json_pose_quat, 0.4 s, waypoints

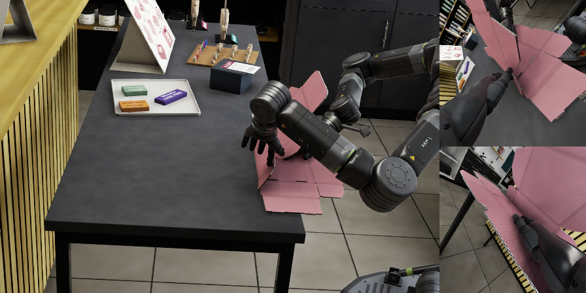R 413 151 748, 23 36 -91, 45 78 42, 29, tips 55 104 74, 27 144 97, 5 153 102, -18 145 98, -40 124 85. L 461 447 868, 13 19 -97, -16 97 16, 18, tips 55 -104 74, 35 -120 115, 5 -154 102, -18 -145 97, -39 -120 89. Base. Camera 121 1846 1614, 27 -86 -43, -94 -33 7
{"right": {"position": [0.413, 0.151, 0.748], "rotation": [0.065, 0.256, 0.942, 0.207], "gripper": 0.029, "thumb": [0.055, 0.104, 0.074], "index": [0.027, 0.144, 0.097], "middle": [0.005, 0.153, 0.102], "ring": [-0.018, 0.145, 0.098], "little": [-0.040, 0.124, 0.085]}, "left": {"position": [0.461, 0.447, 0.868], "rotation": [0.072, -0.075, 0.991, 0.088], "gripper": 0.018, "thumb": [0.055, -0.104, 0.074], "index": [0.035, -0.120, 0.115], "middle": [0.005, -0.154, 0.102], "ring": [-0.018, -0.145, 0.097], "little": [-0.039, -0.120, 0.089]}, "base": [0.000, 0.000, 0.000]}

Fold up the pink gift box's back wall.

{"right": {"position": [0.414, 0.149, 0.738], "rotation": [0.058, 0.261, 0.945, 0.186], "gripper": 0.015, "thumb": [0.056, 0.103, 0.075], "index": [0.027, 0.139, 0.101], "middle": [0.004, 0.145, 0.110], "ring": [-0.018, 0.144, 0.099], "little": [-0.041, 0.125, 0.084]}, "left": {"position": [0.483, 0.476, 0.868], "rotation": [0.034, -0.115, 0.992, 0.035], "gripper": 0.026, "index": [0.028, -0.137, 0.103], "middle": [0.005, -0.153, 0.102], "little": [-0.039, -0.123, 0.085]}}
